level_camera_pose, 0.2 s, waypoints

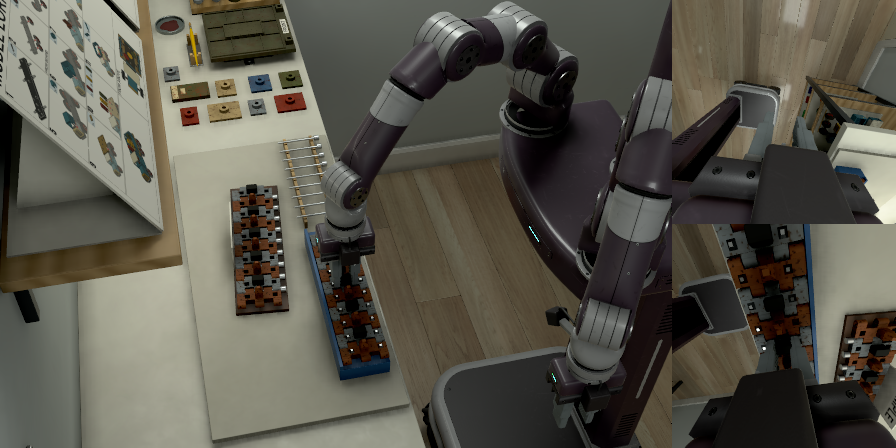R 12 1261 1080, 0 100 0, -98 0 -21, 21. L 348 1187 748, 0 100 1, -98 0 -20, 30. Base. Camera 1331, 0 72 69, 100 0 0
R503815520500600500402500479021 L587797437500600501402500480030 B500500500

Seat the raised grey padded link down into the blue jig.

R503815520500600500402500479036
